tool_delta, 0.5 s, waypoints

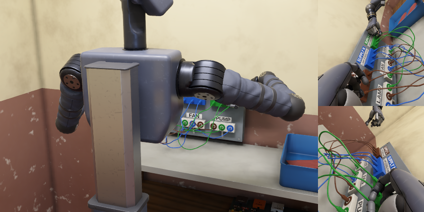R 312 466 1555, -21 91 36, -86 -35 37, 0, tips 18 38 106, 19 52 108, 6 45 63, -10 43 56, -22 42 51. L -112 417 1631, 35 91 23, -94 34 6, 32, tips 16 -15 108, 16 -79 109, 7 -44 74, -10 -40 66, -21 -39 60. Base. Camera 673, 0 28 96, 100 2 0

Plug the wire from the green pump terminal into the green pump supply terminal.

R501500500500499500500t500499499i499505498m500499508r500497506l500498505 L499500501500500500501t500500500i500500500m500500500r500500499l500500500 B500500500
